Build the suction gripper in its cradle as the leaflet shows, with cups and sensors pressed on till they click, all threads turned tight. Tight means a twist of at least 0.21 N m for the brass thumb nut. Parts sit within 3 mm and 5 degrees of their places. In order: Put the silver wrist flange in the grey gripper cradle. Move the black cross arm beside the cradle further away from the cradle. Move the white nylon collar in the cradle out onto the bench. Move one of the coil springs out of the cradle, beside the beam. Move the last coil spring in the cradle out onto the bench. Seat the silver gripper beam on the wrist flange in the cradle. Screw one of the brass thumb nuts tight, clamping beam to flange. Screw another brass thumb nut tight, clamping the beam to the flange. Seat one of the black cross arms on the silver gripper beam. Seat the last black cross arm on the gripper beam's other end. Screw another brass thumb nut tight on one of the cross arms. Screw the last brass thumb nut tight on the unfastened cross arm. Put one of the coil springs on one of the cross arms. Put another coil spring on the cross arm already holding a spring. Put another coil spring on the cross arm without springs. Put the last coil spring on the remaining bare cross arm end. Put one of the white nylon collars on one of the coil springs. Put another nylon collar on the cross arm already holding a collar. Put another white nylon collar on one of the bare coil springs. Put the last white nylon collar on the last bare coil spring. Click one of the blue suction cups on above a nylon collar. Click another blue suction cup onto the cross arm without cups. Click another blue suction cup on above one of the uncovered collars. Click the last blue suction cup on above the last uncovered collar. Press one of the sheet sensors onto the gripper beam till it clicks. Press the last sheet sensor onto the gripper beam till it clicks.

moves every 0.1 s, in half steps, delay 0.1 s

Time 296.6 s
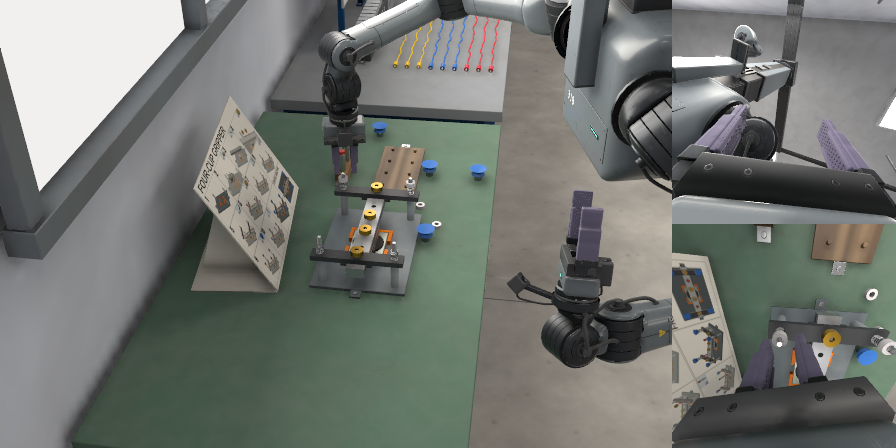C534 R497763699499600500600501504030e559669724 L584673521508405531487468406094e668723523

R622522520499518498500
R620534519499520498500
R613544519500520500500
R608556519500518500500
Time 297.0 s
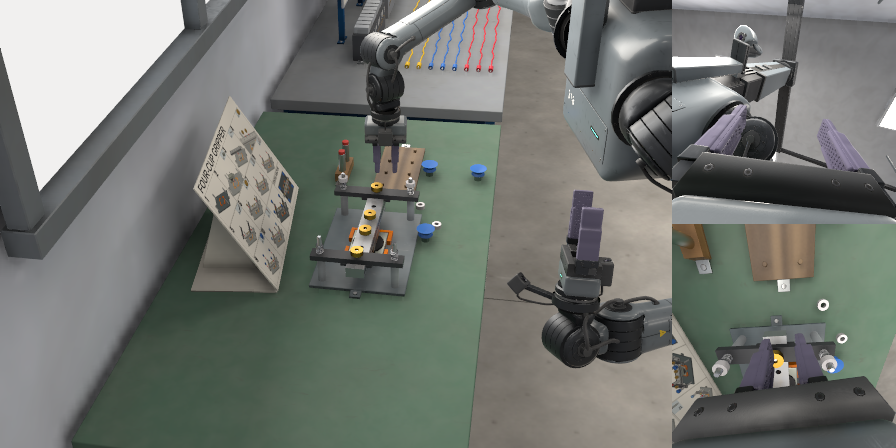C534 R523768703500600500599500489030e578667735 L584673521508405531487468406094e668723523

R588574514499514498500
R563586508497510500500
R533578506
R513560503e481516492
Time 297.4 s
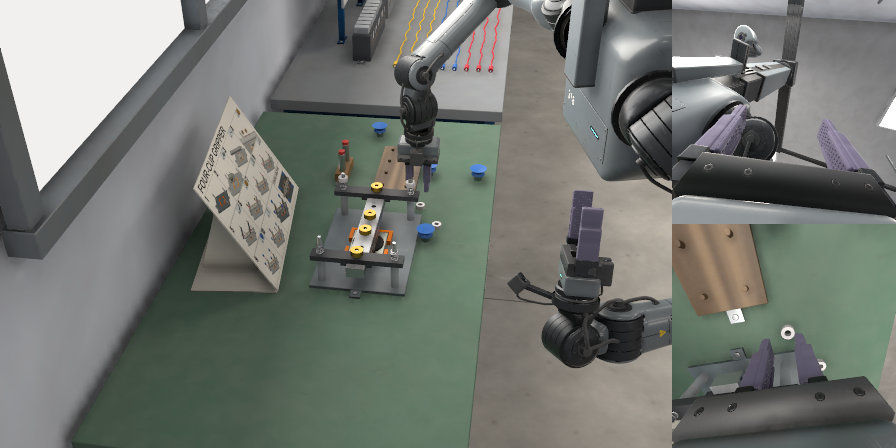C534 R541785706500600500598500480030e588667738 L584673521508405531487468406094e668723523

R500532500501500502500
hold
hold
hold
